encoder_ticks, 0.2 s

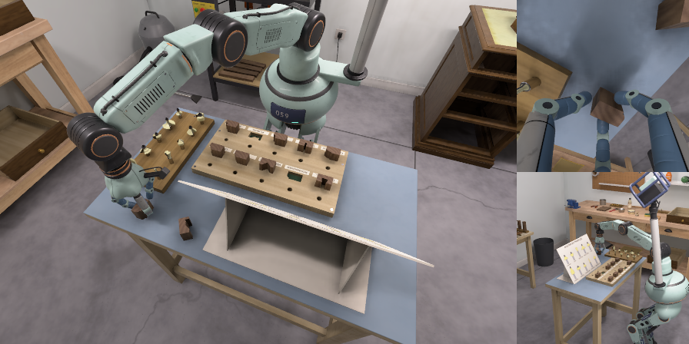R joints 20 60 37 3 73 -21, 630 -233 16, 0 0 -100, 100 2 0, 37, tips 0 -26 147, 23 13 147, -23 13 147. Torso joints 215. Base. Camera 845 191 612, -57 -23 -79, -36 93 -1
2271,2733,2473,2086,2879,1805,37,0,-26,147,23,13,147,-23,13,147,215,0,0,2048

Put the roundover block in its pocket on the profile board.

2271,2733,2474,2086,2876,1805,27,0,-21,147,19,11,147,-19,10,147,215,0,0,2048
